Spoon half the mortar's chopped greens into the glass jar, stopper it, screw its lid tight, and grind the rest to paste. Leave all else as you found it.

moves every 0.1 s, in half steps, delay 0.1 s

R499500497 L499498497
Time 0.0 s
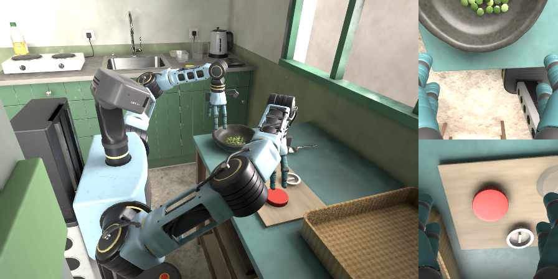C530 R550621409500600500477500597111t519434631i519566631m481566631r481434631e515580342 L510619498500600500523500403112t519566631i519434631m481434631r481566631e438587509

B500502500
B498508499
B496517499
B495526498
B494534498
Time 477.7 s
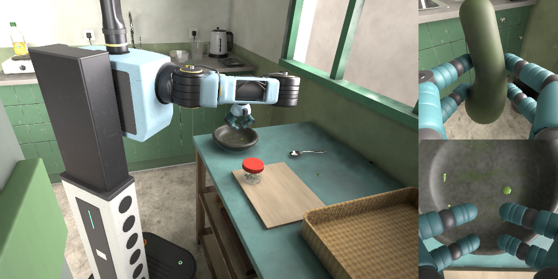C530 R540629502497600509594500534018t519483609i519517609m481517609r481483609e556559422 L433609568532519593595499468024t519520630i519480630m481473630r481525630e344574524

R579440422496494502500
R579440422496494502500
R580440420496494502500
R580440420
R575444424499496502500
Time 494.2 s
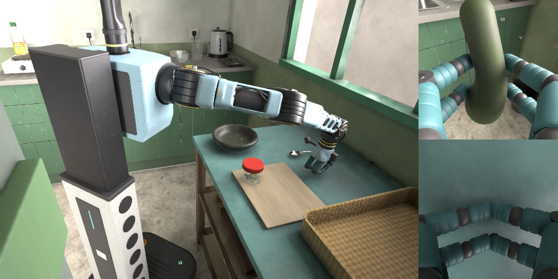C530 R610655453493600506582502557000t519496610i519506611m481507608r481497608e555568411 L433609567532519593595499468024t519520630i519480630m481473630r481525630e344574524

Li499545468m498547473r499454470
Li499545468m498547473r499454470
Li499545468m498547473r498454470
Li499545468m498547473r498454470
Li499545468m498547473r498454470
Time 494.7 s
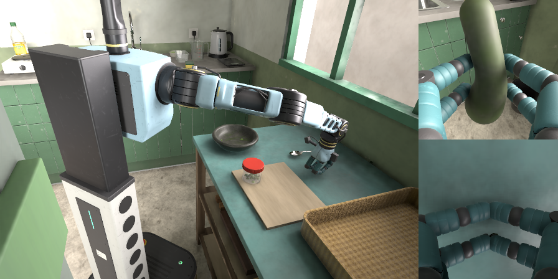C530 R610655453493600506582502557000t519496610i519506611m481507608r481497608e555568411 L433609567532519593595499468024t519520630i519480630m481473630r481525630e344574524

Li499545468m498547473r498454470
Lt500473488i499545468m498547473r498454470
Li499545468m498547473r498454470
Li499545468m498547473r498454470
Li499545468m498547473r498454470
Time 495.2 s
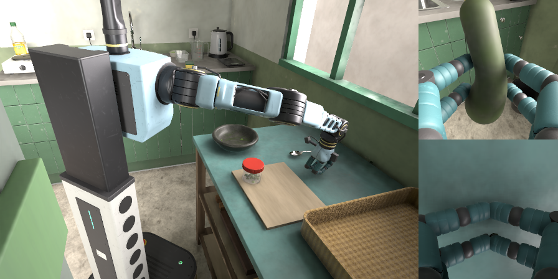C530 R610655453493600506582502557000t519496610i519506611m481507608r481497608e555568411 L433609567532519593595499468025t519520630i519480630m481473630r481525630e344574524

Li499545468m498547473r498454470
Li499545468m498547473r498454470
Li499545468m498547473r498454470
Li499545468m498547473r498454470
Li499545468m498547473r498454470
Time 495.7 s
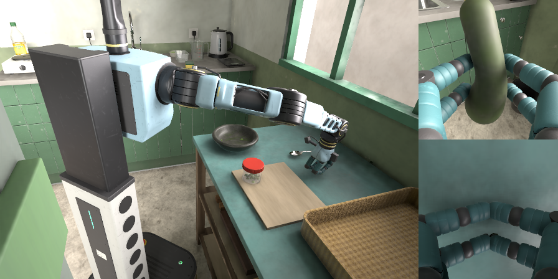C530 R610655453493600506582502557000t519496610i519506611m481507608r481497608e555568411 L433609567532519593595499468025t519520630i519480630m481473630r481525630e344574524

Li499545468m498547473r498454470
Li498545468m498547473r498454470
Li498545468m498547473r498454470
Li498545468m498547473r498454470
Li498545468m498547473r498454470
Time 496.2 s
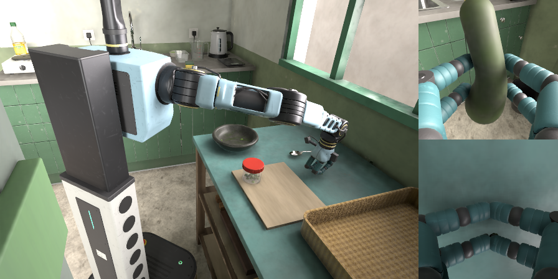C530 R610655453493600506582502557000t519496610i519506611m481507608r481497608e555568411 L433609567532519593595499468025t519520630i519480630m481473630r481525630e344574524

Li498545468m498547473r498454470
Li498545468m498547473r498454470
Li498545468m498547473r498454470
Li498545468m498547473r498454470
Li498545468m498547473r498454470
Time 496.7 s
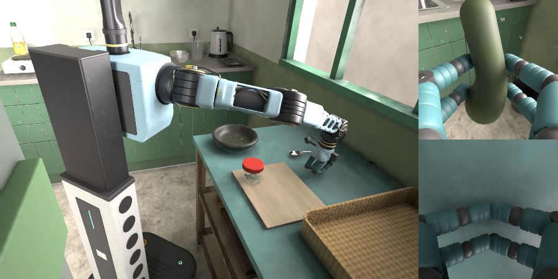C530 R610655453493600506582502557000t519496610i519506611m481507608r481497608e555568411 L433609567532519593595499468025t519520630i519480630m481473630r481525630e344574524

Li498545468m498547473r498454470
Li498545468m498547473r498454470
Li498545468m498547473r498454470
Li498545468m498547473r498454470
Li498545468m498547473r498454470
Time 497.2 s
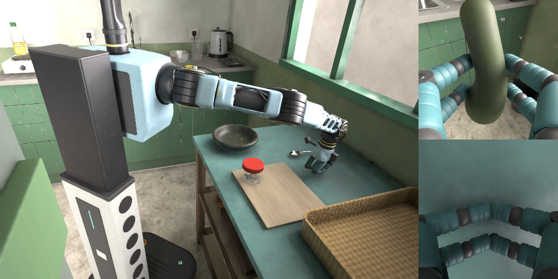C530 R610655453493600506582502557000t519496610i519506611m481507608r481497608e555568411 L433609567532519593595499468025t519520630i519480630m481473630r481525630e344574524

Li498545468m498547473r498454470
Li498545468m498547473r498454470
Li498545467m498547472r498454470
Li498545467m498547472r498454470
Li498545468m498547473r498454470
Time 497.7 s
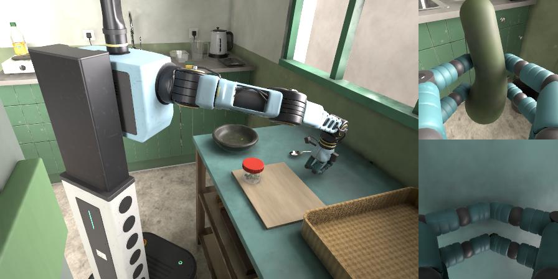C530 R610655453493600506582502557000t519496610i519506611m481507608r481497608e555568411 L433609567532519593595499468025t519520630i519480630m481473630r481525630e344574524

Li498545468m498547473r498454470
Li498545467m498547472r498454470
Li498545467m498547472r498454470
R493480503 Li498545467m498547472r498454470
R487454506 Li498545468m498547473r498454470
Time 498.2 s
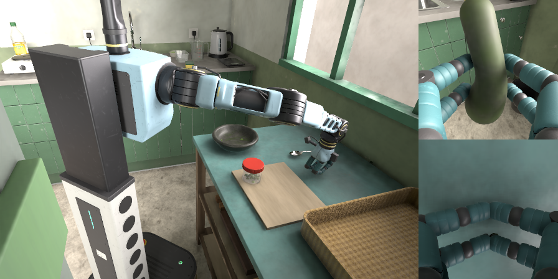C530 R610655453493600506582502557000t519496610i519506611m481507608r481497608e555568410 L433609567532519593595499468025t519520630i519480630m481473630r481525630e344574524

R480434509 Li498545468m498547473r498454470
R475424510 Li498545467m498547472r498454470
R469428516 Li498545467m498547472r498454470
R461438525500502500500 Li498545467m498547472r498454470
R446454537500504500500 Li498545467m498547472r498454470
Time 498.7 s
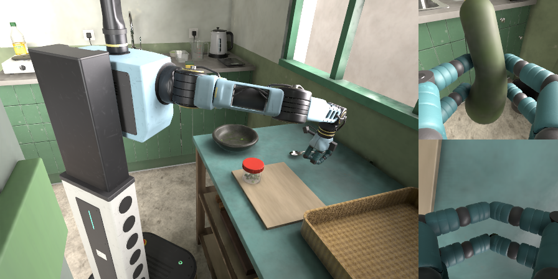C530 R606641455494600506582502557000t519496610i519506611m481507608r481497608e555562402 L433609567532519593595499468025t519520630i519480630m481473630r481525630e344574524

R430472549500506500500 Li498545467m498547472r498454470
R418484557500506500500 Li498545467m498547472r498454470
R411492560500506500500 Li498545467m498547472r498454470
R409494564502508501500 Li498545467m498547472r498454470
R408496566502508501500 Li498545467m498547472r498454470
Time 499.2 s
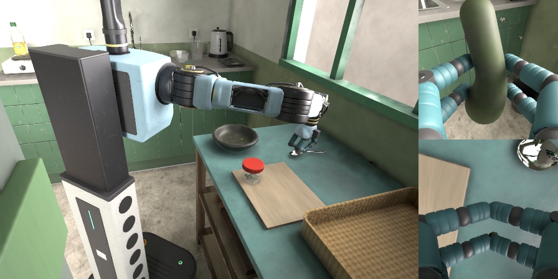C530 R589636468495600506585501553000t519496610i519506611m481507608r481497608e555561400 L433609567532519593595499468025t519520630i519480630m481473630r481525630e344574524

R408498566502508501500 Li498545467m498547472r498454470
R408498566502508501500e508496533 Li498545467m498547472r498454470
R408498566502508501500e506498536 Li498545467m498547472r498454470
R409496564500506500500e505502541 Li498545467m498547472r498454470
R407496563500506500500e506502548 Li498545467m498547472r498454470
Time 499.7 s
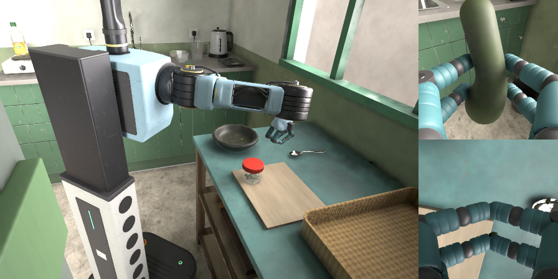C530 R569636483496600507588500548000t519496610i519506611m481507608r481497608e556561406 L433609568532519593595499468025t519520630i519480630m481473630r481525630e344574524

R409498564502506501500 Li498545467m498547472r498454470
R409498564503508499500 Li498545467m498547472r498454470
R409498564503508499500 Li498545467m498547472r498454470
R408496566502508501500 Li498545467m498547472r498454470
R408496566502508501500 Li498545467m498547472r498454470
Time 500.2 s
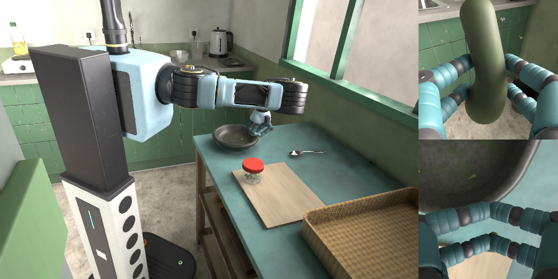C530 R550636497497600508590500543000t519496610i519506611m481507608r481497608e556562419 L433609568532519593595499468025t519520630i519480630m481473630r481525630e344574524

R418504557500508500500 Li498545467m498547472r498454470
R430518549 Li498545467m498547472r498454470
R449532534503506499500 Li498545467m498547472r498454470
R466544521503506499500 Li498545467m498547472r498454470
R479552511502506501500t500505496i500492493m500495497r500505496e491518525 Li498545467m498547472r498454470
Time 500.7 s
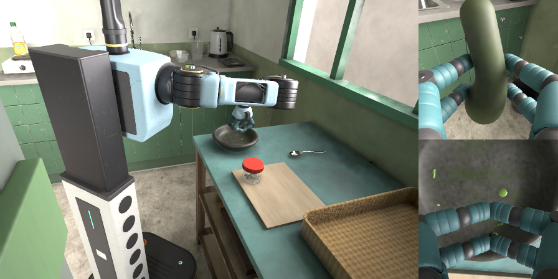C530 R537639507497600508592500539000t519496610i519506611m481507608r481497608e554565431 L433609568532519593595499468025t519520630i519480630m481473630r481525630e344574524

R490556505t500497497i500500496m500502499r500497498e491516525 Li498545467m498547472r498454470
R493544503t500489499i500508498m500508501r500489500 Li498545467m498547472r498454470
R497526501501502498500t500488499i500510499m500509501r500488500 Li498545467m498547472r498454470
Rr500490501 Li498545467m498547472r498454470
Rt500496500m500504501 Li498545467m498547472r498454470
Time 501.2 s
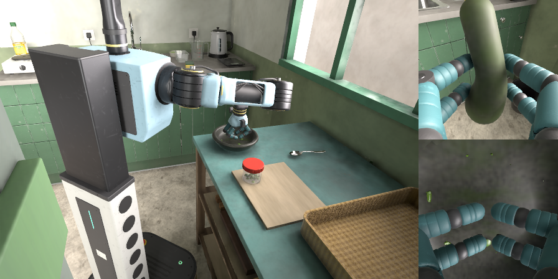C530 R535649509497600508593500536012t519485609i519514609m481514608r481487608e553568434 L433609568532519593595499468025t519520630i519480630m481473630r481525630e344574524

Li498545467m498547472r498454470
Li498545467m498547472r498454470
Li498545467m498547472r498454470
Li498545467m498547472r498454470
Li498545467m498547472r498454470
